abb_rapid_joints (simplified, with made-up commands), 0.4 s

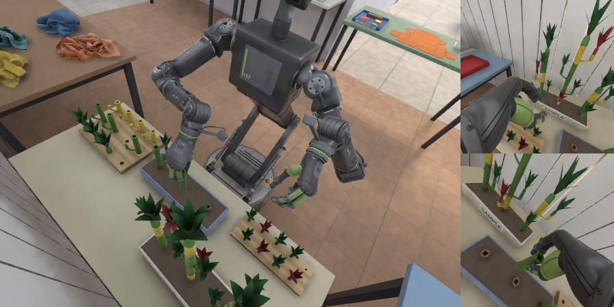R joints 70 11 -70 91 37 -86 58, 541 46 210, 3 0 -100, 98 21 3, 17, tips 15 29 125, 24 61 126, 6 61 125, -10 43 56, -22 42 51. L joints 22 51 11 133 45 -94 82, 460 331 350, 49 -44 -75, -72 -70 -6, 28, tips 15 -25 125, 24 -68 125, 6 -68 125, -10 -41 66, -21 -39 60. Torso joints 358. Base. Camera 801 367 872, -53 -31 -79, -64 76 13
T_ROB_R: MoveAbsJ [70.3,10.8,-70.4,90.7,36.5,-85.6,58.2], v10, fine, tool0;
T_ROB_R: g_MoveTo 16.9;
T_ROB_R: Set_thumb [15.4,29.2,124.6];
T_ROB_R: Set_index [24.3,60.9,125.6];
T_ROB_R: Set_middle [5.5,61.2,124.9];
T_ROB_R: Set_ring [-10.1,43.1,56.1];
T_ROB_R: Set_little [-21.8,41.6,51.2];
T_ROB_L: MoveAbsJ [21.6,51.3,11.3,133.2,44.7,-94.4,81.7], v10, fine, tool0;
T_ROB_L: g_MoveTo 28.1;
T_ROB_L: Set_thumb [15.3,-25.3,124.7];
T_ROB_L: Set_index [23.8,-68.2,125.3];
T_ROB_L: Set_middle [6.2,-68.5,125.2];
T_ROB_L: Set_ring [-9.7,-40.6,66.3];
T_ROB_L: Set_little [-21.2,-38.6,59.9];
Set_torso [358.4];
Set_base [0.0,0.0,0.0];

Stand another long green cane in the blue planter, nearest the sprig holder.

T_ROB_R: MoveAbsJ [75.3,-5.9,-78.0,77.6,34.9,-89.9,73.4], v300, fine, tool0;
T_ROB_R: g_MoveTo 2.2;
T_ROB_R: Set_thumb [16.3,38.2,122.6];
T_ROB_R: Set_index [23.1,53.1,123.7];
T_ROB_R: Set_middle [6.5,59.2,123.9];
T_ROB_R: Set_ring [-10.2,43.4,55.9];
T_ROB_R: Set_little [-21.2,40.7,51.7];
T_ROB_L: MoveAbsJ [-5.1,42.4,34.2,132.0,43.2,-83.5,67.6], v300, fine, tool0;
T_ROB_L: g_MoveTo 28.5;
T_ROB_L: Set_thumb [15.4,-25.4,124.8];
T_ROB_L: Set_index [23.8,-68.1,125.2];
T_ROB_L: Set_ring [-9.8,-40.7,66.4];
T_ROB_L: Set_little [-21.0,-38.6,60.0];
Set_torso [359.5];
Set_base [0.1,-0.1,0.0];
